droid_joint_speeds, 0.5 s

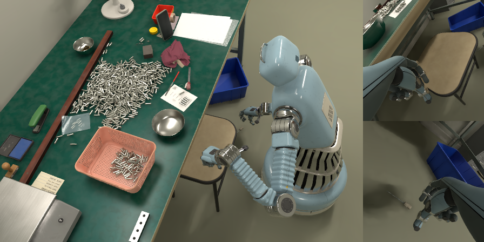R joints 6 9 3 82 -15 -28 41, 400 -287 126, -23 10 -97, 88 -39 -26, 59, tips 16 52 128, 26 127 128, 7 127 128, -10 63 72, -21 61 63. L joints -1 66 65 131 97 -95 -6, 431 360 665, -27 15 -95, -82 47 31, 34, tips 16 -64 127, 26 -115 127, 7 -114 127, -9 -63 72, -20 -61 62. Torso joints 25. Camera 213 1018 1996, 28 -51 -81, -93 -35 -10

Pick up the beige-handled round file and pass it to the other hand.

[0.21, -0.04, 0.08, -0.35, -0.12, 0.19, 0.03, 0.60, 0.000, 0.017, 0.000, 0.000, -0.017, 0.000, 0.000, -0.017, 0.000, 0.001, 0.000, 0.001, 0.000, 0.000, 0.000, 0.00, 0.00, 0.00, 0.00, 0.00, 0.00, 0.00, 0.69, 0.000, 0.000, 0.000, 0.000, 0.000, 0.000, 0.000, 0.000, 0.000, 0.000, 0.000, 0.000, 0.000, 0.000, 0.000, 0.000]
